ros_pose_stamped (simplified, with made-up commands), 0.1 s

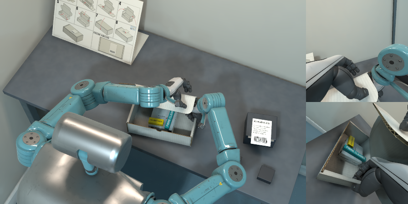R 590 -117 857, 6 -17 -98, 17 97 -16, 6, tips 10 33 123, 20 50 124, 4 59 125. L 572 -80 1021, 22 -43 -88, -96 -26 -11, 53, tips 16 -12 125, 21 -80 125, 4 -80 125. Base. Camera -263 -436 2454, 45 27 -85, 50 -87 -1
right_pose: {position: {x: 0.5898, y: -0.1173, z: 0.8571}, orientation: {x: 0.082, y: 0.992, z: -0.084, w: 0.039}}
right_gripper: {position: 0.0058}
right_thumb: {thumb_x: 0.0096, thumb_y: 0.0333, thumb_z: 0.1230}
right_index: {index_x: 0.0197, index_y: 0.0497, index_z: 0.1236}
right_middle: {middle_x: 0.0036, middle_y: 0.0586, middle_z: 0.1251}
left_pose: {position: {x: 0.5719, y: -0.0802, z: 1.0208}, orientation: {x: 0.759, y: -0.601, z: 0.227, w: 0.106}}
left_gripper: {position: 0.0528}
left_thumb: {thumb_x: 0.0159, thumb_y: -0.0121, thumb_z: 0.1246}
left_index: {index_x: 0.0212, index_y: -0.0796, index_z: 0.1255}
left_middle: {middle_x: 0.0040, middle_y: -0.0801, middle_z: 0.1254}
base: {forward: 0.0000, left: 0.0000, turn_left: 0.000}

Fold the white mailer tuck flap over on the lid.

right_pose: {position: {x: 0.5904, y: -0.1174, z: 0.8561}, orientation: {x: 0.085, y: 0.992, z: -0.090, w: 0.028}}
right_gripper: {position: 0.0000}
right_thumb: {thumb_x: 0.0106, thumb_y: 0.0358, thumb_z: 0.1225}
right_index: {index_x: 0.0198, index_y: 0.0487, index_z: 0.1232}
right_middle: {middle_x: 0.0037, middle_y: 0.0576, middle_z: 0.1247}
left_pose: {position: {x: 0.5765, y: -0.0800, z: 1.0044}, orientation: {x: 0.759, y: -0.602, z: 0.229, w: 0.098}}
left_gripper: {position: 0.0303}
left_thumb: {thumb_x: 0.0164, thumb_y: -0.0305, thumb_z: 0.1216}
left_index: {index_x: 0.0207, index_y: -0.0679, index_z: 0.1240}
left_middle: {middle_x: 0.0040, middle_y: -0.0735, middle_z: 0.1239}
base: {forward: 0.0001, left: -0.0002, turn_left: 0.000}
